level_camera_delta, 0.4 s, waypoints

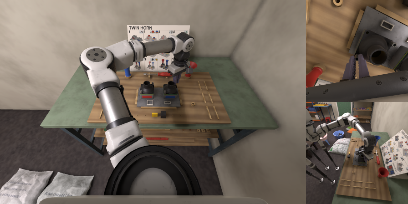R 135 462 507, 0 100 0, -82 0 -58, 9. Base. Head 0 52. Camera 1423, 0 79 61, 100 0 0

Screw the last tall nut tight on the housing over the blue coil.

R500501500500609499498 B501500500
